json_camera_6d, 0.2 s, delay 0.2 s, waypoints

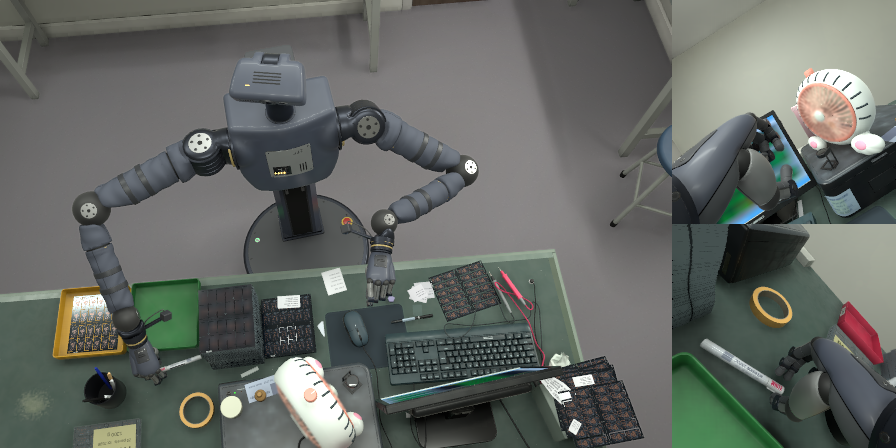R -522 428 1751, 3 45 89, 32 84 -43, 24, tips 15 27 124, 24 66 125, 7 66 125, -10 40 66, -21 39 60. L 87 211 1576, -14 93 34, 1 -34 94, 11, tips 17 -29 107, 18 -65 108, 6 -43 74, -10 -41 66, -21 -39 59. Base. Camera 2531, -3 -44 -90
{"right": {"position": [-0.522, 0.428, 1.751], "rotation": [0.946, -0.300, 0.118, 0.321, 0.844, -0.430], "gripper": 0.024, "thumb": [0.015, 0.027, 0.124], "index": [0.024, 0.066, 0.125], "middle": [0.007, 0.066, 0.125], "ring": [-0.010, 0.040, 0.066], "little": [-0.021, 0.039, 0.060]}, "left": {"position": [0.087, 0.211, 1.576], "rotation": [-0.990, -0.137, -0.036, 0.013, -0.340, 0.940], "gripper": 0.011, "thumb": [0.017, -0.029, 0.107], "index": [0.018, -0.065, 0.108], "middle": [0.006, -0.043, 0.074], "ring": [-0.010, -0.041, 0.066], "little": [-0.021, -0.039, 0.059]}, "base": [0.000, 0.000, 0.000]}

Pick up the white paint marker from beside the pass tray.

{"right": {"position": [-0.522, 0.432, 1.759], "rotation": [0.947, -0.300, 0.114, 0.319, 0.846, -0.428], "gripper": 0.024, "thumb": [0.015, 0.027, 0.124], "index": [0.024, 0.066, 0.125], "middle": [0.007, 0.065, 0.125], "ring": [-0.010, 0.040, 0.066], "little": [-0.021, 0.040, 0.059]}, "left": {"position": [0.088, 0.210, 1.576], "rotation": [-0.990, -0.140, -0.035, 0.016, -0.345, 0.939], "gripper": 0.011, "thumb": [0.018, -0.029, 0.108], "index": [0.018, -0.065, 0.108], "middle": [0.006, -0.043, 0.075], "ring": [-0.010, -0.041, 0.066], "little": [-0.021, -0.039, 0.058]}, "base": [0.000, 0.000, 0.001]}
